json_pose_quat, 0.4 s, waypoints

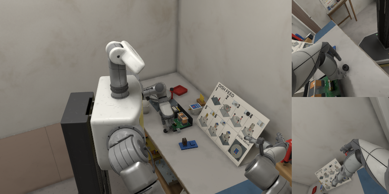R 578 -106 436, -7 97 -24, 99 4 -12, 104, tips 9 -10 133, 25 112 135, 7 113 135, -11 113 131. L 261 454 51, 0 0 -100, -36 93 0, 26, tips 14 -21 134, 16 -80 136, 7 -47 80, -11 -44 71. Base. Camera 145 -897 1165, 0 83 -55, 100 -3 -4
{"right": {"position": [0.578, -0.106, 0.436], "rotation": [0.476, -0.570, -0.542, -0.394], "gripper": 0.104, "thumb": [0.009, -0.010, 0.133], "index": [0.025, 0.112, 0.135], "middle": [0.007, 0.113, 0.135], "ring": [-0.011, 0.113, 0.131]}, "left": {"position": [0.261, 0.454, 0.051], "rotation": [0.001, 0.181, -0.984, 0.000], "gripper": 0.026, "thumb": [0.014, -0.021, 0.134], "index": [0.016, -0.080, 0.136], "middle": [0.007, -0.047, 0.080], "ring": [-0.011, -0.044, 0.071]}, "base": [0.000, 0.000, 0.000]}

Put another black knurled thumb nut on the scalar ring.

{"left": {"position": [0.261, 0.453, 0.024], "rotation": [0.001, 0.176, -0.984, 0.000], "gripper": 0.025, "thumb": [0.014, -0.023, 0.134], "index": [0.016, -0.078, 0.136], "ring": [-0.011, -0.044, 0.070]}}
